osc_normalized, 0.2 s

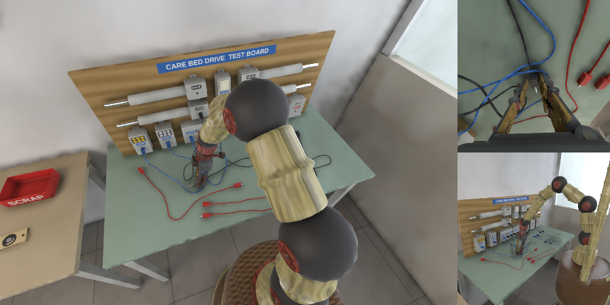R 541 144 826, -1 26 -97, -100 -4 -1, 28. Base. Head -19 52. Camera 45 167 1644, 58 -20 -79, -32 -95 0

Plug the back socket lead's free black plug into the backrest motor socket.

[0.002, -0.014, 0.000, 0.000, 0.001, 0.028, 0.58, 0.000, 0.000, 0.000, 0.000, 0.000]
